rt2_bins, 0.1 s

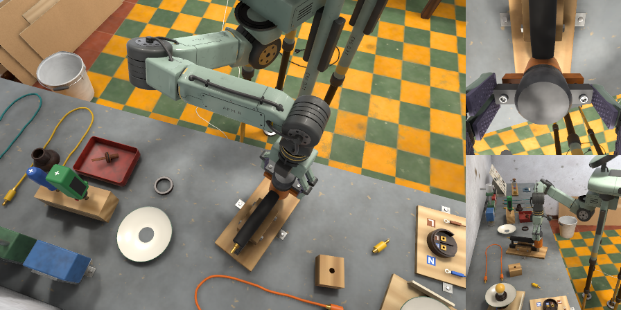R 459 337 149, 0 0 -100, 17 -98 0, 102. Base. Camera 750 466 824, -32 -34 -89, -74 68 0

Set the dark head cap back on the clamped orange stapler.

0 128 128 127 128 128 128 60 128 128 128
